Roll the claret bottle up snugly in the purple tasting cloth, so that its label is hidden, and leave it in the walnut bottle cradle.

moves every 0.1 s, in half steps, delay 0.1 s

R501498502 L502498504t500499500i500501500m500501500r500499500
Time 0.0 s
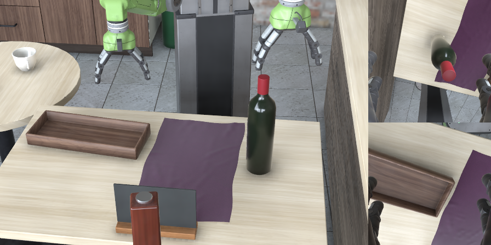C533 R452721649500600500599500512126t518426647i518574647m482574647r482426647e484684714 L562676582500600500401500488126t518574647i518426647m482426647r482574647e571633656

R505500496500494500500t500506500i500494500m500494500r500506500 L486496513497496495500t500495500i500505500m500505500r500495500
R509504487500486500500t500512500i500489500m500489500r500511500 L461492531496492486500i500505500m500505500r500495500
R515508475499478498500t500511500i500489500m500489500r500511500 L438492553493486479500t500495500i500505500m500505500r500495500
R521510468497470499500t500509499i500490499m500490499r500510499 L424494570488482475500t500497500i500504500m500504500r500496500
R525510460497464499500t500506500i500489500m500489500r500511500 L424510584485480467500t500497502i500506502m500506502r500494502
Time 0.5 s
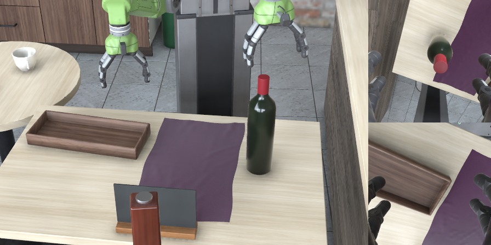C533 R455722644501600500596499526106t518439647i518561647m482561647r482439647e482685711 L551675591513599495403512479118t518567647i518433647m482433647r482567647e563636665

R531512453497460499500t500505500i500489500m500489500r500511500 L428534593482480462500t500487503i500521504m500521504r500479504
R533512452498458501500t500505500i500488500m500488500r500512500 L446564593481482458500t500499500i500502500m500502500r500499500
R534512454498458501500t500507500i500489500m500489500r500511500 L470590587480488456500t500494501i500511501m500511501r500489501
R533510456497462499500t500508500i500489500m500489500r500511500 L497606574481494458500t500506498i500489497m500489497r500511497
R530510460499466498500t500508500i500488500m500488500r500512500 L516614568482498460500t500504498
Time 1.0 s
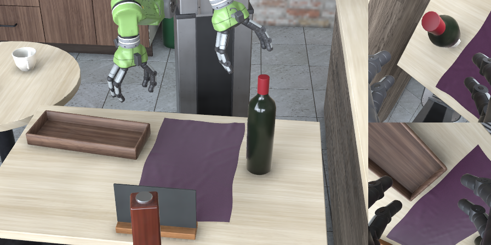C533 R463726631501600500581499559079t518449647i518544647m482544647r482456647e480687703 L541692612548586481416539462101t518561649i518444649m482444649r482556649e555652686

R528510461499466498500t500509500i500488500m500488500r500512500 L531614563482500462500
R526508461498466501500t500509500i500488500m500488500r500512500 L544610561479500464500
R529508462498466501500t500509500i500488500m500488500r500512500 L554604561472500464500
R530508460497464499500t500511500i500495500m500495500r500505500 L562596564468500464500
R535508455497460499500t500512500i500494500m500494500r500506500 L563582570459500468500
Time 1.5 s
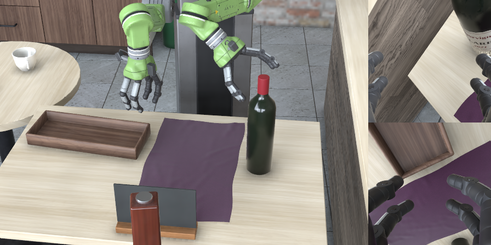C533 R470729621501600500558499581048t518463647i518527647m482527647r482472647e479686694 L553719627573559465432555451115t518566646i518434647m482434647r482566647e562672703

R539510451498458501500t500512500 L559564574450502472500
R540510448498454501500t500504499i500491498m500491498r500509498 L547546582442504480500
R540510448498454501500t500514496i500477492m500477492r500523492 L528530589440506488500
R540510448498454501500t500502499i500497499m500497499r500503499 L513522600438510495500
R540510448498454501500t500510498i500492497m500492497r500508497 L506520609439516502500
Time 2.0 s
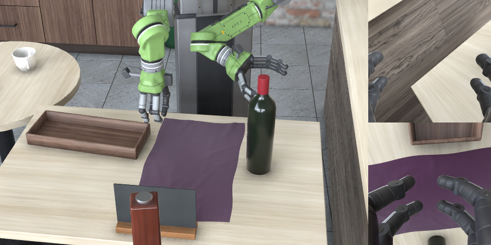C533 R480732607500600501521499598015t518480644i518511643m482511643r482489643e481685682 L563729648577524440436534431115t518566646i518434647m482434647r482566647e576682719

R536506455497458499500t500496502i500513504m500513504r500487504 L510518603445522505500
R533504461497464499500i500510503m500510503r500490503 L518516591455524508500
R526504470498472501500 L522514571465520510500
R520502476498478501500e505498487 L521512550474516510500e506480495
R511502486497486499500e503504492 L516508530485510505500e491476495
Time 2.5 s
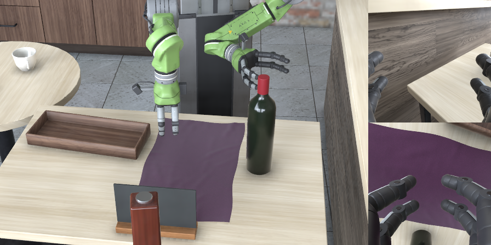C533 R488734596500600500489500599031t518476646i518524647m482524647r482476647e483682673 L567733669560501420420501440115t518566646i518434647m482434647r482566647e586681721

L507502515e488484497
L501500506498498501500
hold
R502498504500500500500
hold
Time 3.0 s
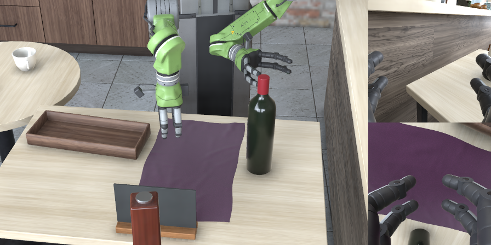C533 R488734596500600500488500599032t518476646i518524647m482524647r482476647e484683672 L567733670560500420420500440115t518566646i518434647m482434647r482566647e584679721

R501498502
hold
L500498504
hold
hold
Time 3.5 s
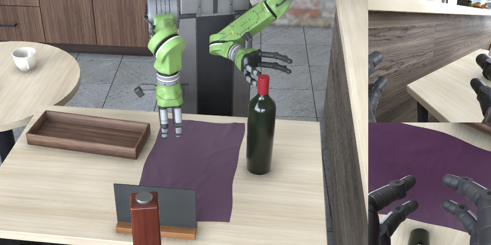C533 R488734596500600500488500599032t518476646i518524647m482524647r482476647e484683672 L567733670560500420420500440115t518566646i518434647m482434647r482566647e584679721

hold
B504499496
B513498487
B525495475
B537492463
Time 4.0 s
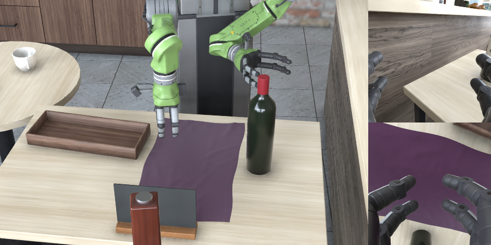C533 R483733594500600499492501600032t518476646i518524647m482524647r482476647e481683669 L565732666557499418418499443115t518566646i518434647m482434647r482566647e583679714

B546490454
B551489448
B552489447
B549489450
B543491456
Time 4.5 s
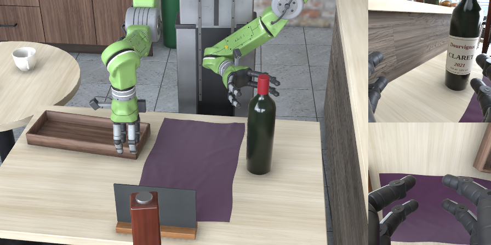C533 R452735575500600500511499599032t518476646i518524647m482524647r482476647e466683652 L546733629540500408408500460115t518566646i518434647m482434647r482566647e575679679

B534493465
B522495477
B509498490
hold
hold
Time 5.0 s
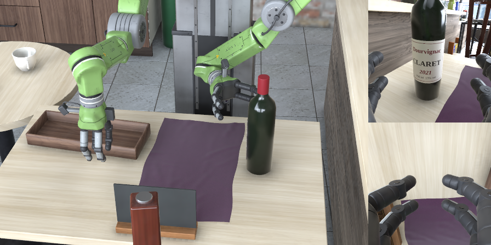C533 R442734573501600500517500599032t518476646i518524647m482524647r482476647e460683648 L539733622535500406406500465115t518566646i518434647m482434647r482566647e569678665

hold
hold
hold
hold
hold
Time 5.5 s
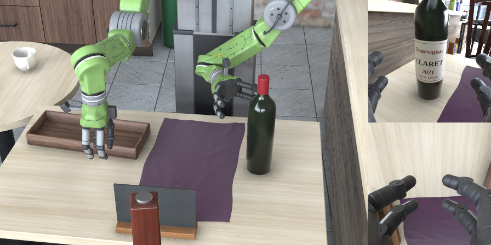C533 R443734572500600500517500599032t518476646i518524647m482524647r482476647e460683647 L539733621535500406406500465115t518566646i518434647m482434647r482566647e570679665

hold
hold
L511506479t500492500i500505500m500505500r500495500
L522516449
L530522425500502500500t500494500i500505500
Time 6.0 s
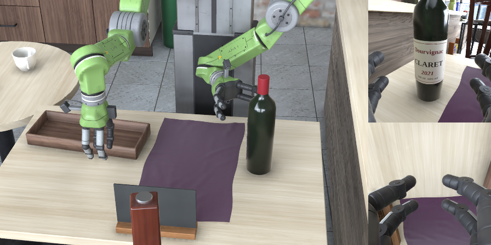C533 R443734573500600500517500599032t518476646i518524647m482524647r482476647e460683647 L541734617535500406406500465106t518560647i518438647m482438647r482562647e575682665

L533522416t500499500i500504500m500504500r500496500
L534516417i500505500m500505500r500496500
L530508428t500499500i500505500r500496500
R500498503 L524504445t500498500i500505500m500505500r500496500
L517502459t500497500i500505500m500505500r500496500
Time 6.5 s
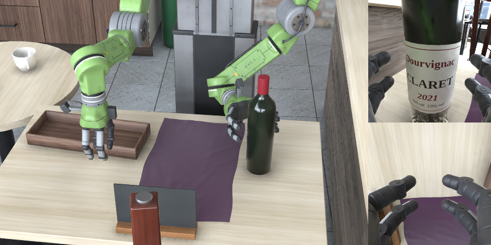C533 R443734573500600500517500599032t518476646i518524647m482524647r482476647e460683647 L549738597535500406406500465097t518557647i518445647m482444647r482557647e582686671

L509502476t500497500i500505500m500505500r500495500
Lt500497500i500505500m500505500r500495500
Lt500497500i500505500m500505500r500495500
Lt500496500i500505500m500505500r500495500
Lt500496500i500505500m500505500r500495500
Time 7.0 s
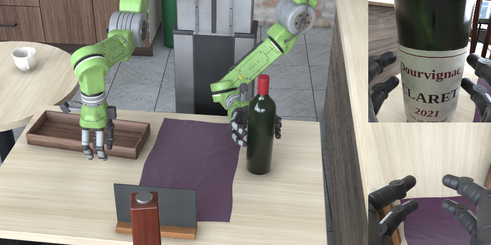C533 R443734573500600500517500599032t518476646i518524647m482524647r482476647e460683647 L550738594534500406406500466083t518552647i518452647m482452647r482549647e582686673

Lt500496500i500505500m500505500r500495500
Lt500496500i500505500m500505500r500495500
Lt500496500i500505500m500505500r500495500
Lt500496500i500505500m500505500r500501500
Lt500496500i500501500m500505500r500501500
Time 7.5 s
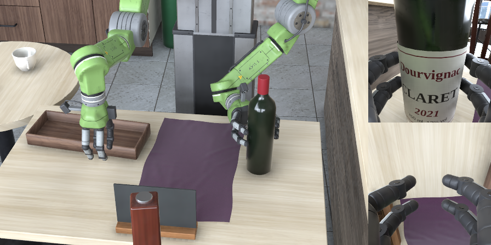C533 R443734573500600500517500599032t518476646i518524647m482524647r482476647e460683647 L550738594534500406406500466073t518547647i518458647m482458647r482547647e582686673

Lt500501500m500499500
Lt500487499i500520497m500519497r500478498
Lt500472495i500539489m500539489r500459490
Lt500461490i500552479m500552479r500446481
Li500551480m500551480
L498498501r500448482
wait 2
L498474501501500502500
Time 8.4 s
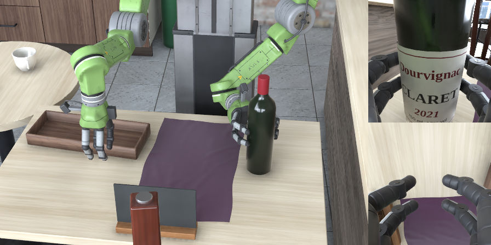C533 R443734573500600500517500599032t518476646i518524647m482524647r482476647e460683647 L550738593534500406406500466068t518544646i518460646m482460646r482544646e581686673

Re500502500 L497450503503498503500e519472507
L490438501509494513500
L484442503518486524500
L473456502525478534500
L463470503527474537500
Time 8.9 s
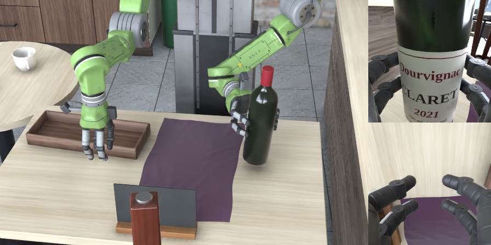C533 R443734572500600500517500599032t518476646i518524647m482524647r482476647e460683647 L548727593542518411411490456068t518544646i518460646m482460646r482543646e584679674

L452486502530474537500e462502490
L443492502531476539500e454506487
L436498500531476539500
L432502501531476539500
L429508504531474539500
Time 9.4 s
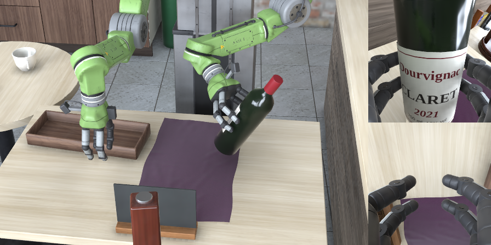C533 R443734572500600500517500599032t518476646i518524647m482524647r482476647e460683647 L533729594547557433429479433067t518543646i518460646m482460646r482543646e572680670

L428512502531474539500
L428516502531476539500
L430518502530476540500
L435522501530476540500
L442526500531476539500
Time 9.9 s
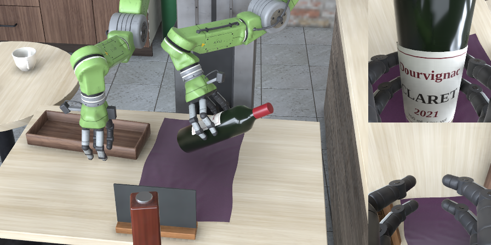C533 R442734572500600500517500599032t518476646i518524647m482524647r482476647e460683647 L515736594534587463455480413067t518543646i518460646m482460646r482543646e557680661

L452530500531476539500
L460532500529476539500
L473540502526478536500
L486548502524482530500
L494548502518486524500
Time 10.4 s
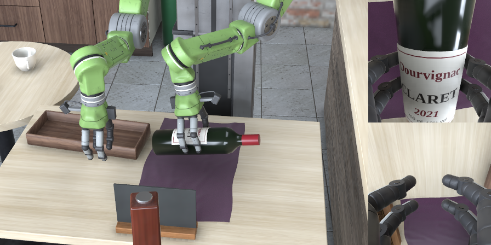C533 R442734572500600500517500599032t518476646i518524647m482524647r482476647e460684647 L505747594511599490477493403067t518543646i518460646m482460646r482543646e553684654

L497540503512490516500
L498528504506494510500
L501520504502496506500
L501516504
L503514503
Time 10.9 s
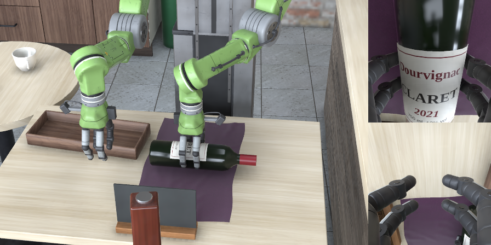C533 R442734572500600500517500599032t518476646i518524647m482524647r482476647e460684647 L503758594500600499484500401068t518544646i518460646m482460646r482543646e554687653

hold
L504504505
hold
hold
R517506498 L501502504t500481497i500528494m500528494r500472495
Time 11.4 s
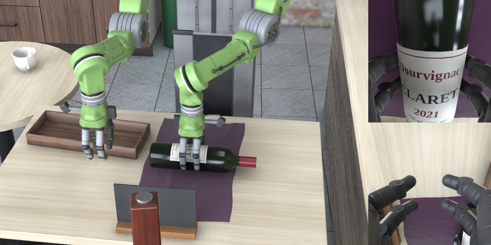C533 R442734573500600500517500599032t518476646i518524647m482524647r482476647e460683647 L503758594500600499484499401067t518543646i518460646m482460646r482543646e554687653

R534512497 L501492504t500501500i500501500m500501500r500500501
R544516496 L501488504i500499500m500499500r500501500
R549516495 L500482503t500501500i500499500m500499500r500501500
R551518495 L501474504t500501500i500499500m500499500r500501500
R551518495 L503468503t500502500i500498500m500498500r500502500
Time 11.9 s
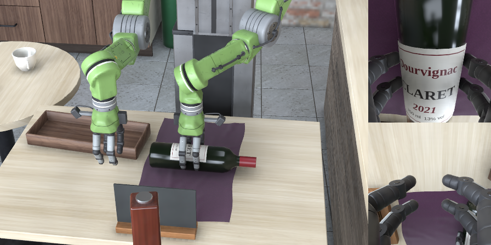C533 R452738571500600500517500599032t518476646i518524647m482524647r482476647e463685647 L503755594500600499484499401073t518546646i518457646m482457646r482546647e554686653

R547518496 L503458503t500507500i500491500m500491500r500507500
R544516496 L501452502t500505500i500492500r500505500
R537514497 L501456502m500494500r500503500
R530512498 L501466502
R518506500 L500480503t500499501
